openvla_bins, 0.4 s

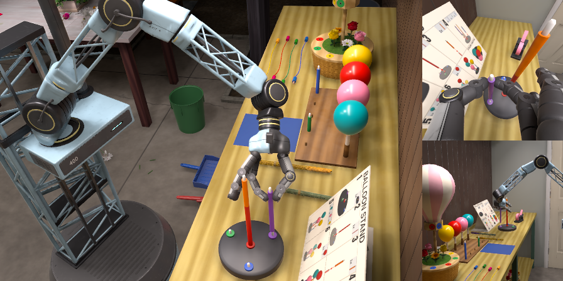R 158 145 1127, -3 98 -20, -98 1 18, 7, tips 0 -19 175, 30 98 176, 0 11 177, -30 98 176. Base. Camera 1890, -12 -75 -66

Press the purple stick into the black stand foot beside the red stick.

130 130 135 130 129 127 0 128 128 128 128 128 128 128 128 128 128 128 128 128 128 128
